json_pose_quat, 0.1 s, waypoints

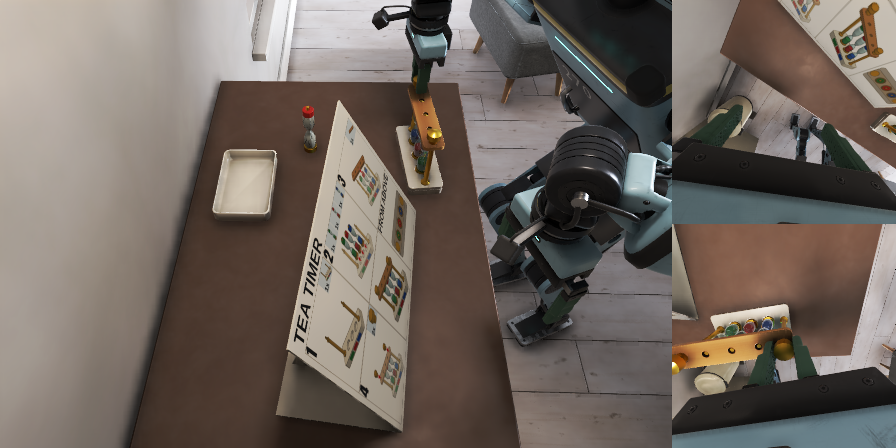R 422 -147 150, 0 0 -100, -18 -98 0, 25. L 494 337 207, 0 0 -100, 0 -100 0, 110. Base. Camera 847 590 809, -19 -56 -80, -94 33 -1
{"right": {"position": [0.422, -0.147, 0.150], "rotation": [0.000, 0.996, -0.092, -0.001], "gripper": 0.025}, "left": {"position": [0.494, 0.337, 0.207], "rotation": [0.000, -1.000, 0.000, 0.001], "gripper": 0.110}, "base": [0.000, 0.000, 0.000]}

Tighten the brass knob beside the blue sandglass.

{"right": {"position": [0.422, -0.146, 0.151], "rotation": [0.001, 0.860, -0.510, -0.001], "gripper": 0.016}}
